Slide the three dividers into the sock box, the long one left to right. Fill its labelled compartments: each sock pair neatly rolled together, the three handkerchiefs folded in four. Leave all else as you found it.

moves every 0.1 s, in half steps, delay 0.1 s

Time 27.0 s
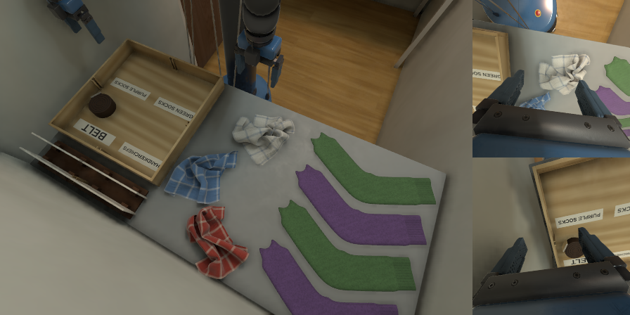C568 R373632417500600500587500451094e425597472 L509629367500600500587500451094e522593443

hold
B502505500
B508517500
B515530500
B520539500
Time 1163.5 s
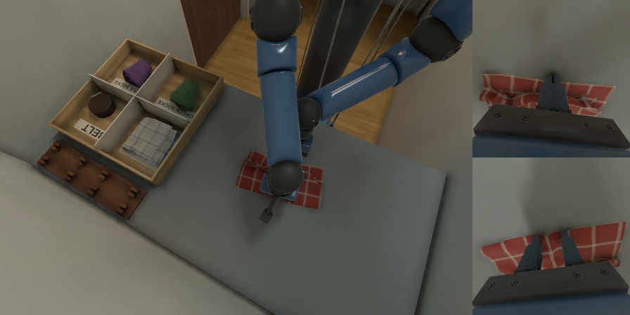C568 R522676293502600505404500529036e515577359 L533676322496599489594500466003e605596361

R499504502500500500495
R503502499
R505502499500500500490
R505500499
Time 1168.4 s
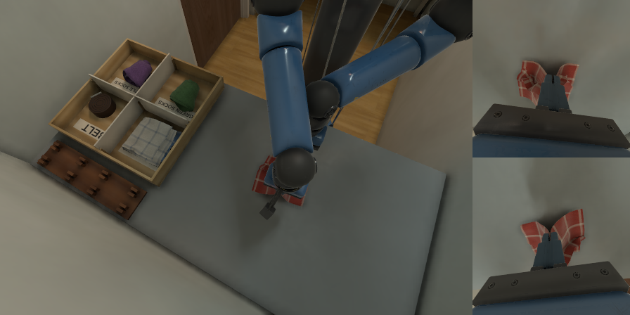C568 R524657293503600508408500539002e515566361 L536657321497600492592500461003e607583363

R499470502500508500500 L505472499500508500500
R498466499500510500500 L505468499500510500500
R497468501500508500500 L506468497500510500500
R497470501500508500500 L505470496500510500500
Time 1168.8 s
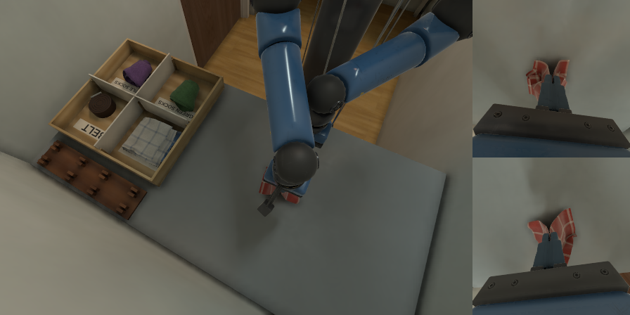C568 R524650293504600508411500545002e515569365 L537650320496600492589500455002e609583364

R496472502500510500500 L505472496500510500500
R496470502500512500500 L505472496499512497500
R496470502501514498500 L506472497499514497500
R494472503501514498500 L506472497498514499500
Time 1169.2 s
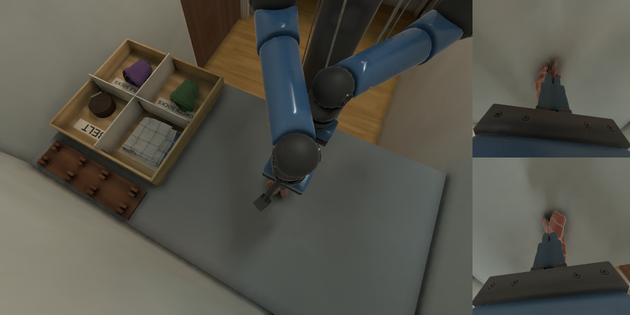C568 R523644294505600507415500553002e514571368 L539644319496600493585499447002e610583364

R493474505500514500500 L506472497500514500500
R494474506498516499500 L506472497500514500500
R494474506498516499500 L505474496498514499500
R492476507501514498500 L505476496499514497500
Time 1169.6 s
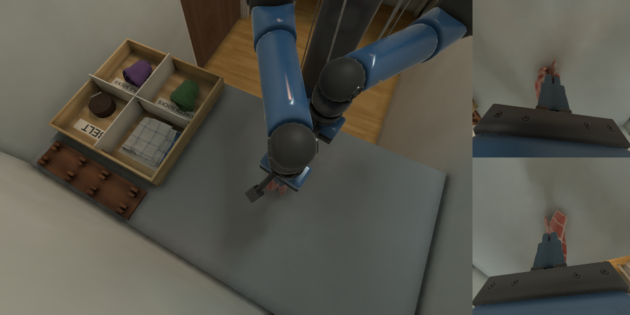C568 R521638295506600506422501562002e513572371 L540638318495600492578499438002e611583365

R489478507501514498500 L504478498499516497500
R489482507498518499500 L502482497498520499500
R491484508498524499500 L503484495498522499500
R489482512498526499500 L501482494497524498500
